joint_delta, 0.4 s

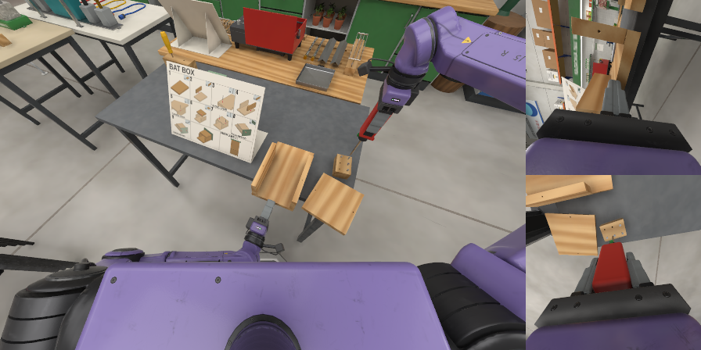R joints 137 54 48 95 79 109 -71, 508 -330 264, -3 -4 -100, 92 -39 -1, 46. L joints 14 33 90 113 -102 76 -11, 345 -29 20, 92 -40 1, 1 0 -100, 0. Torso joints 798. Base. Head 0 60. Camera 116 0 636, 50 0 -87, 0 -100 0

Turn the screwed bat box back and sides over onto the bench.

R501499500499500501499490 L558441532432586448515500 B500500500
